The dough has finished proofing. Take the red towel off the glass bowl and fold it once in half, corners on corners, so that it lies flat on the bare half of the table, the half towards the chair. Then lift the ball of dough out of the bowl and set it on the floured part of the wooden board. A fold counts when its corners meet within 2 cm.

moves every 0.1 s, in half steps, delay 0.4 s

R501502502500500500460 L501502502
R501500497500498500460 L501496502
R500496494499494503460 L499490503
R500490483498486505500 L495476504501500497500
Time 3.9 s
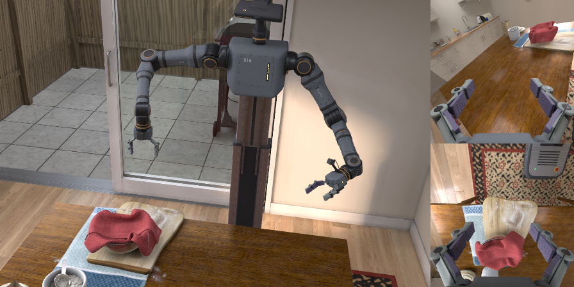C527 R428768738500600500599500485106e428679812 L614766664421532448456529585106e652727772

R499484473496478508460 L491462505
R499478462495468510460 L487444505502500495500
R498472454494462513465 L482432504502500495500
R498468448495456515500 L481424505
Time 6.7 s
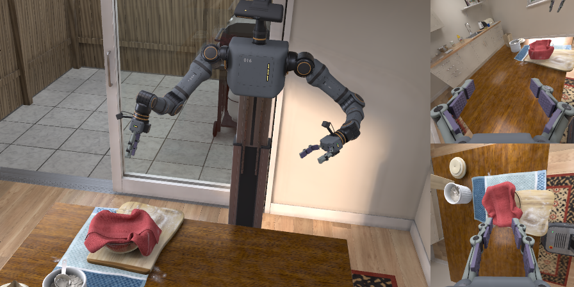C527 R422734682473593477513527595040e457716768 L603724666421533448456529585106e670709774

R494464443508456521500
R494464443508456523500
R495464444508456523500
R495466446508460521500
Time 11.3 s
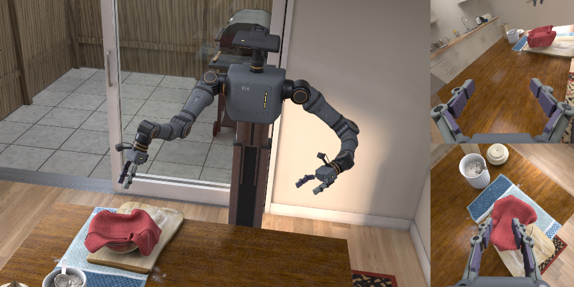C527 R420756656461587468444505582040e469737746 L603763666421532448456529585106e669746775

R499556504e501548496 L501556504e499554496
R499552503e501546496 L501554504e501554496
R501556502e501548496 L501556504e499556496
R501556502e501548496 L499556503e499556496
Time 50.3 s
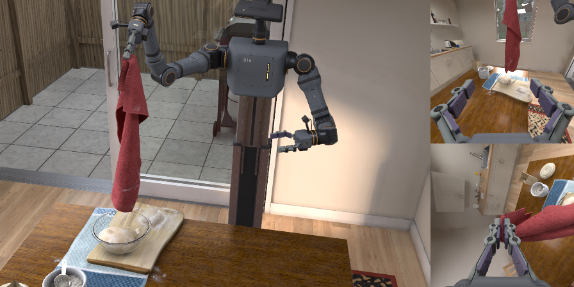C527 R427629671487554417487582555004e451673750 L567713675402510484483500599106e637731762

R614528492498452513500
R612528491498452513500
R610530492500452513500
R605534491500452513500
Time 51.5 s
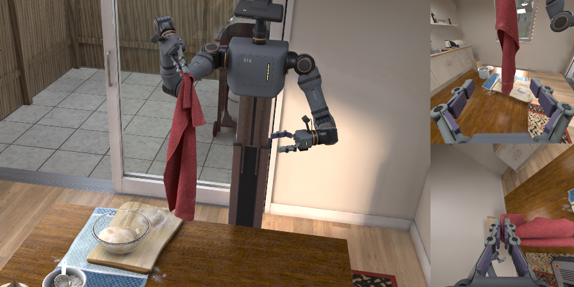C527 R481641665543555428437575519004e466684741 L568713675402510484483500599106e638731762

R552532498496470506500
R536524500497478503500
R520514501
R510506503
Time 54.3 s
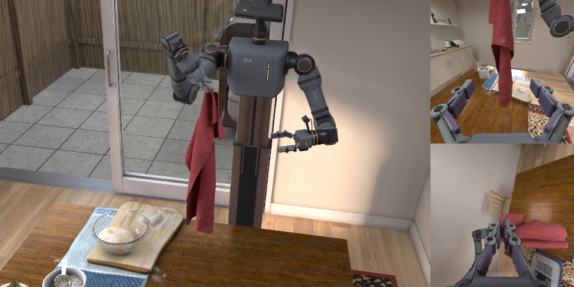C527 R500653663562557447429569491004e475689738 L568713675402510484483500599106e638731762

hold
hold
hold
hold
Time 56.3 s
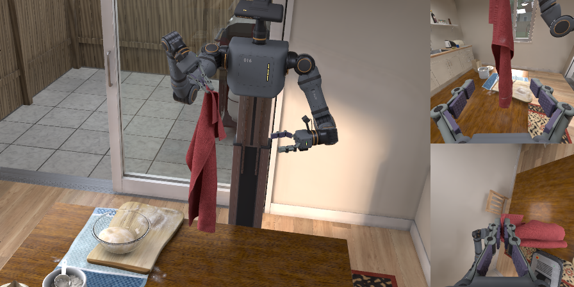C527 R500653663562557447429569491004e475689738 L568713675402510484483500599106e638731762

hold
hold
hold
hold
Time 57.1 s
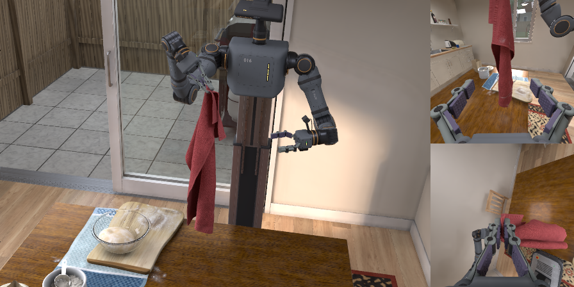C527 R500653663562557447429569491004e475689738 L568713675402510484483500599106e638731762

hold
hold
hold
hold
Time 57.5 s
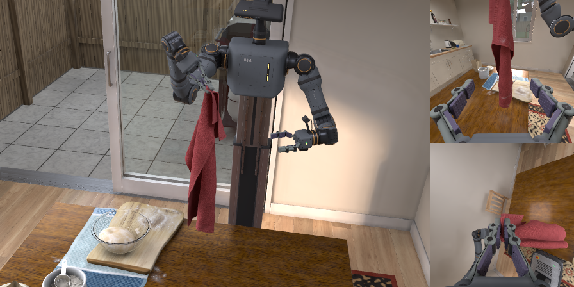C527 R500653663562557447429569491004e475689738 L568713675402510484483500599106e638731762

hold
hold
hold
hold
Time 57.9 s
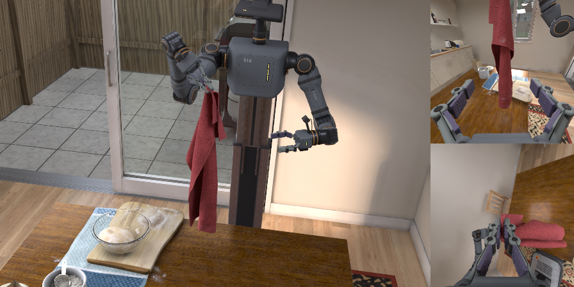C527 R500653663562557447429569491004e475689738 L568713675402510484483500599106e638731762

hold
hold
hold
hold
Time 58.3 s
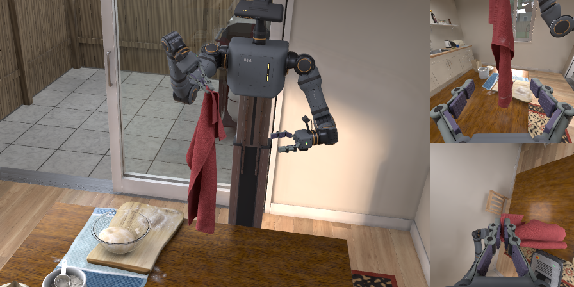C527 R500653663562557447429569491004e475689738 L568713675402510484483500599106e638731762

hold
hold
hold
hold
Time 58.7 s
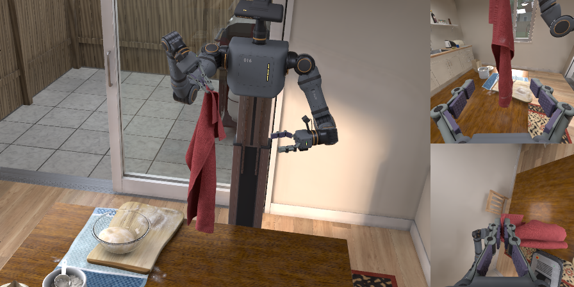C527 R500653663562557447429569491004e475689738 L568713675402510484483500599106e638731762

hold
hold
hold
hold
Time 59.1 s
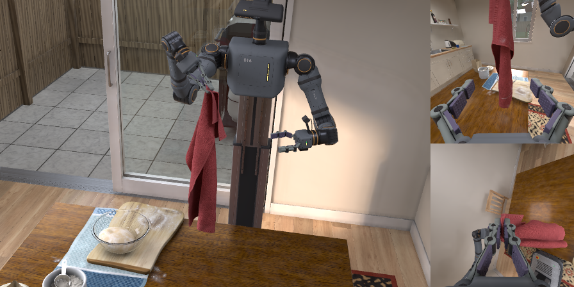C527 R500653663562557447429569491004e475689738 L568713675402510484483500599106e638731762

hold
hold
hold
hold
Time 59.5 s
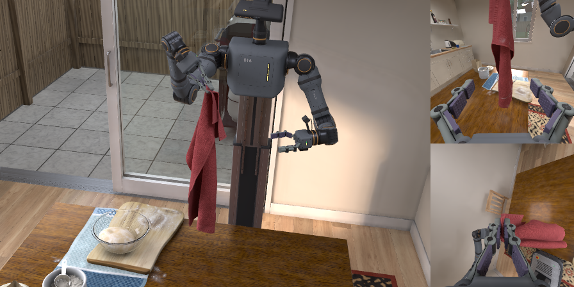C527 R500653663562557447429569491004e475689738 L568713675402510484483500599106e638731762

R503500508498498501500 L503498503500502500460
R507500512496496501500 L508494504499506498460
R514502520491492503500 L515488505499514496460
R520504527489488504500 L521484505501520496500
R525504533484484504500 L529480504501526497464
R529504538482482504500 L534476505502530499500
R533504543481482505500 L536472506501534504500
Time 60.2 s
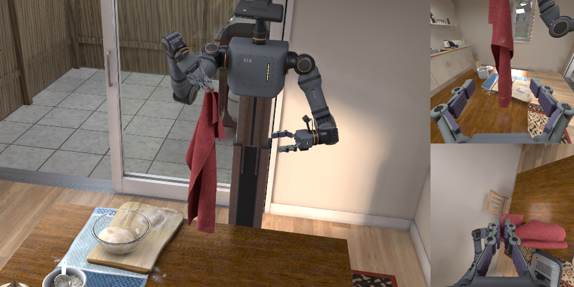C527 R500653663563557447428569489004e475689738 L568712675402511485485500599104e638731761

R534504545479480506500 L537472508500534506500
R534504545479480506500 L535472509500532511500
R534504545481480505500 L531476508500530513500
R534502545481480505500 L524482506500524511500
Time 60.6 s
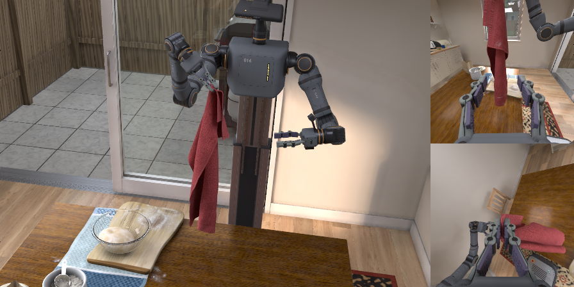C527 R505653668565554447428566478004e474693740 L573709675401512500500500600064e638728754

R534504545481480505500 L517488505501516508500
R534504545481480505500
R534504545481480505500 L504498505
R534504545481482505500
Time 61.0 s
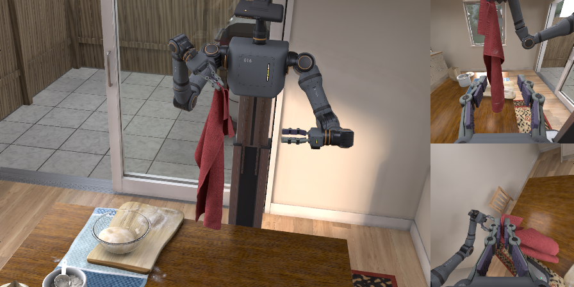C527 R510654675569550448429560463004e474698742 L579704676402506518518500598064e637723746

R534504545481482505500
R534504545481482505500
R533504543481482505500
R530504540481482505500
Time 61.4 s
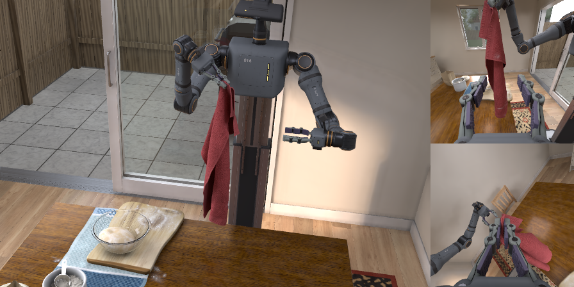C527 R516655681573546450432553450004e475703744 L580703676403503523523500597064e635721743

R526504535482484504500
R521502529486488503500
R515502522492492501500
hold
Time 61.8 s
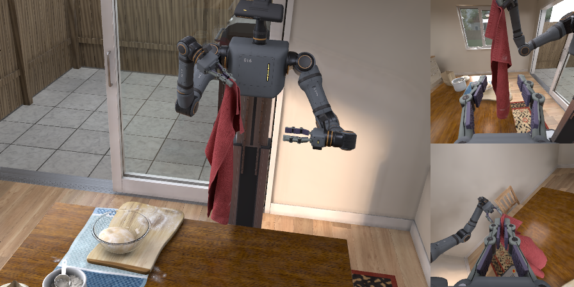C527 R521655688576543452436545438004e476707746 L580703676403504523523500597064e635721743

hold
R499502504498498501500
hold
hold
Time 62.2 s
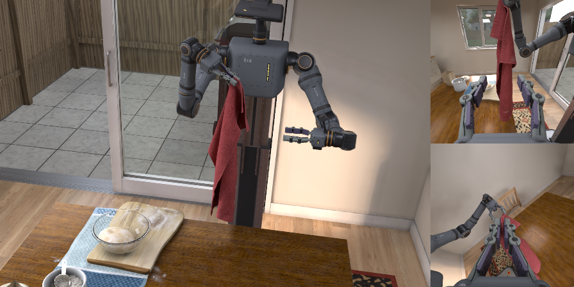C527 R525655692579541454439539431004e478709747 L580703676403504523523500597064e635721743

hold
R499500504
hold
L497500503
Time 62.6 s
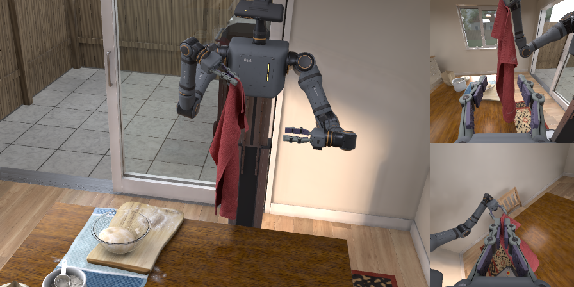C527 R525655692579541454440538430004e478709747 L580703676403504523523500597064e635721743

hold
hold
hold
hold
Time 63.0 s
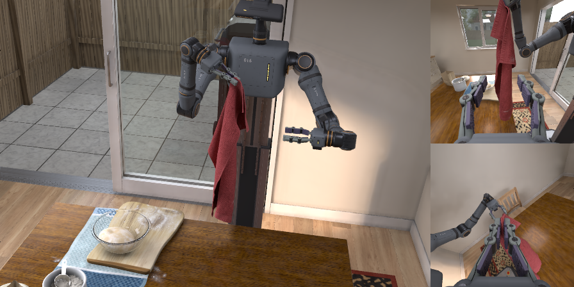C527 R525655693579541454440538430004e478709747 L580703676403504523523500597064e635721743

hold
hold
hold
hold
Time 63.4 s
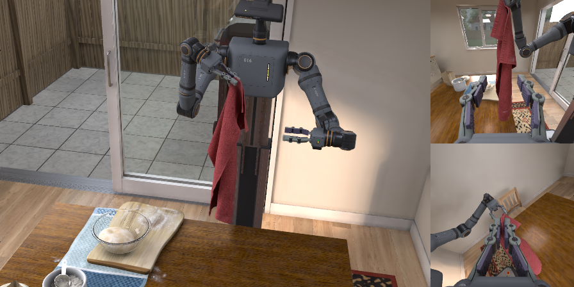C527 R525655693579541454440538430004e478709747 L580703676403504523523500597064e635721743

hold
hold
hold
hold
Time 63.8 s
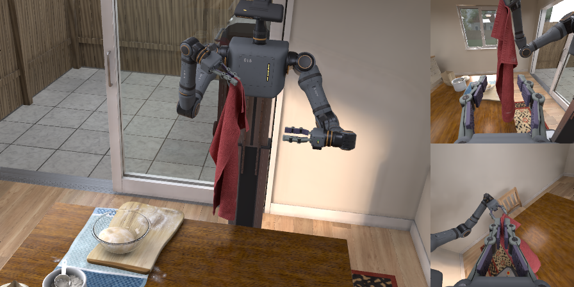C527 R525655693579541454440538430004e478709747 L580703676403504523523500597064e635721743

hold
hold
hold
hold
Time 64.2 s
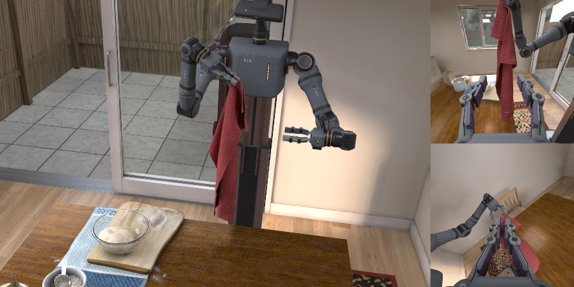C527 R525655693579541454440538430004e478709747 L580703676403504523523500597064e635721743

hold
hold
hold
hold
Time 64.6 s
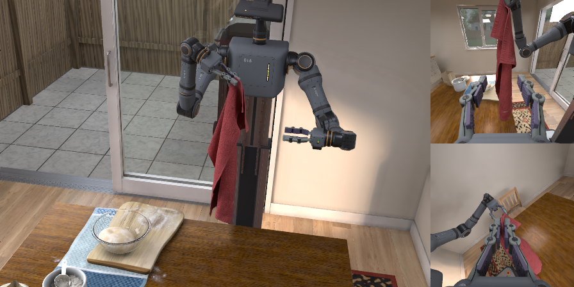C527 R525655693579541454440538430004e478709747 L580703676403504523523500597064e635721743

hold
hold
hold
hold
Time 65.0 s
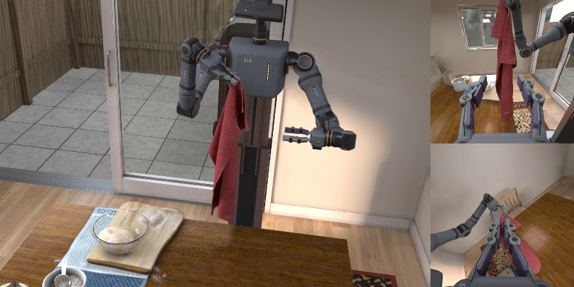C527 R525655693579541454440538430004e478709747 L580703676403504523523500597064e635721743

hold
hold
hold
hold
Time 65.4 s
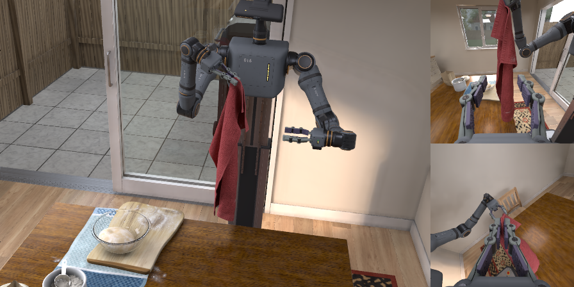C527 R525655693579541454440538430004e478709747 L580703676403504523523500597064e635721743

hold
hold
hold
hold
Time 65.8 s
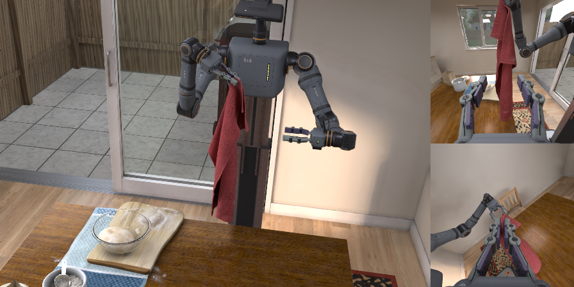C527 R525655693579541454440538430004e478709747 L580703676403504523523500597064e635721743

hold
hold
hold
hold
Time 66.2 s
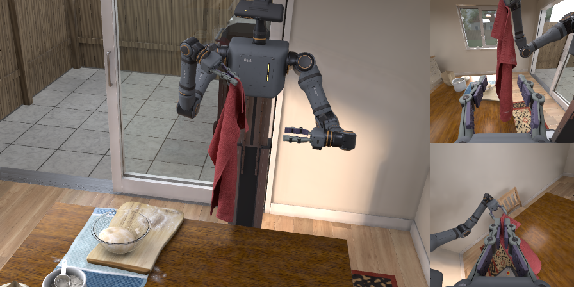C527 R525655693579541454440538430004e478709747 L580703676403504523523500597064e635721743

hold
hold
hold
hold
hold
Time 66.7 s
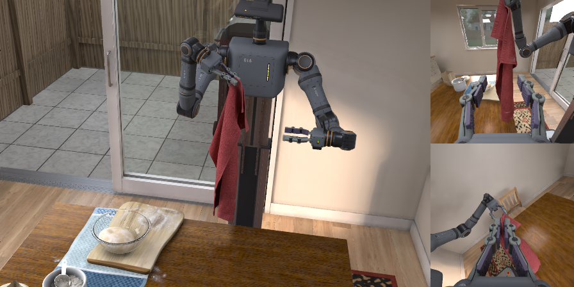C527 R525655693579541454440538430004e478709747 L580703676403504523523500597064e635721743

hold
hold
hold
L497500503497502503497
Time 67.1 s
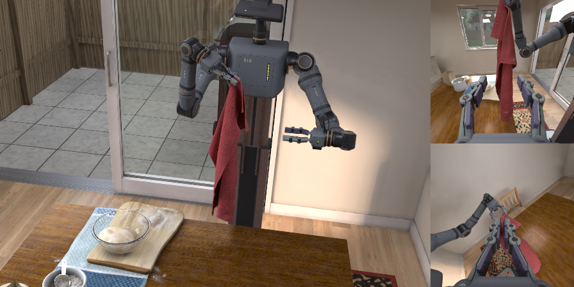C527 R525655693579541454440538430004e478709747 L580703676403504523523500597064e635721743

L493500505492502507500
L488498502485502512500
L482496502478502516500
L477494502472502523500
L473492501465502528500
L471492502462500529500
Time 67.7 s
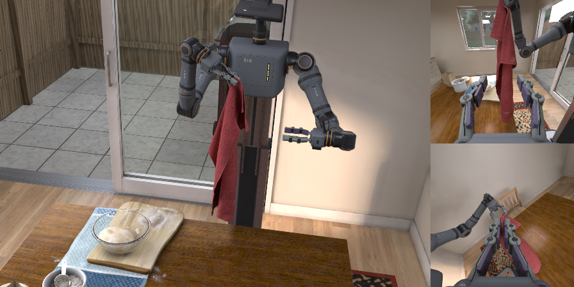C527 R525655693579541454440538430004e478709747 L580703676403502523523502597061e635721743

L470490500462500531497
L471490502462500531500
L471490502462498531500
L469490503462496531500
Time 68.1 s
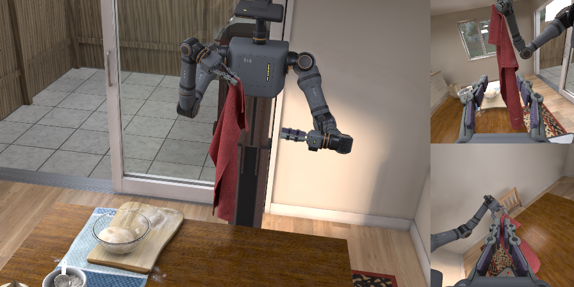C527 R525655693579541454440538430004e478709747 L577702676403495525523518596061e632722742

L469490503463496533500
L469490503463494533500
L471490502463494533497
L471490502465492532500
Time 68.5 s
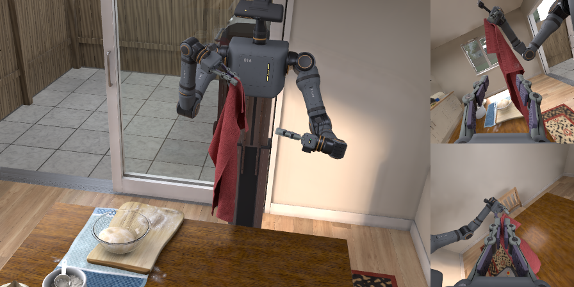C527 R525655693579541454440538430004e478709747 L572700676405484527518542589058e627723741

L471490502465490532500
L469490503465488532500
L469488503466488534500
L470488505467488533500
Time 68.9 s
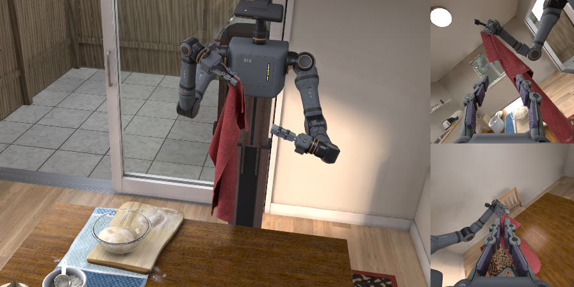C527 R525655693579541454440538430004e478709747 L567699676408472529506562578058e621724741

L470490505467486533496
L470490505467484533500
L470490505469482533500
L470488505469482533500
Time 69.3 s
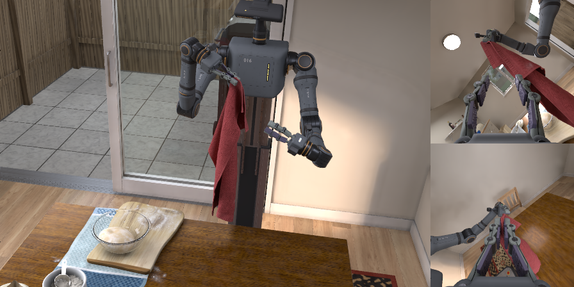C527 R525655693579541454440538430004e478709747 L562697675413462530489576564055e616724740

L470488505470480534500
L468488505470480534500
L469488507472478534497
L469488507474478533500
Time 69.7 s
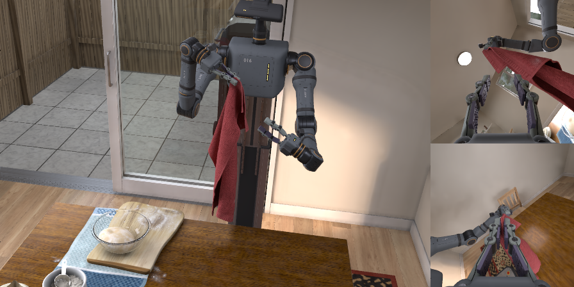C527 R525655693579541454440538430004e478709747 L557695676419451531469582548051e610724740

L469488507474476533500
L469488507474474533500
L469488507476474532500
L470490507479476529500
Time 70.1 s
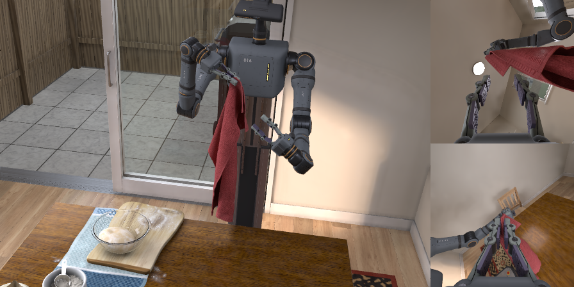C527 R525655693579541454440538430004e478709747 L552693676426441532449581529051e604724739

L475490507482478526500
L481492507484484521500
L487494505488488515500
hold
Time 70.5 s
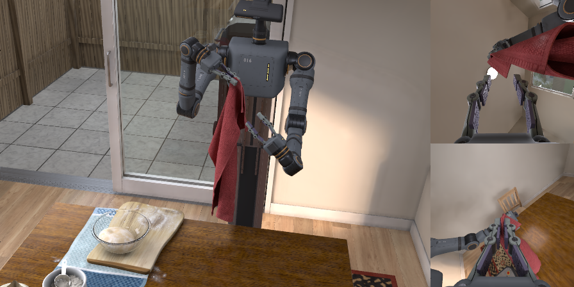C527 R525655693579541454440538430004e478709747 L546691677433432531432572510048e599723740

hold
hold
hold
hold
